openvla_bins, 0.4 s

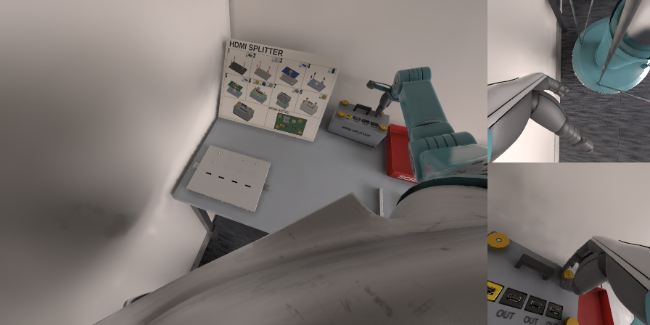R 518 -198 756, 0 53 85, 64 -65 41, 6, tips 9 31 124, 17 59 125, 6 45 62. L -208 644 581, 31 92 25, 28 16 -95, 96, tips 15 12 123, 21 -106 124, 4 -106 125. Base. Head -26 57. Camera 1480, 0 -54 -84

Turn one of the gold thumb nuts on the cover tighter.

126 122 120 129 128 128 15 127 123 130 128 133 130 128 128 129 128 128 128 128 128 128 255 128 128 128 128 128 128 128 128 128 128 128 128 128 128
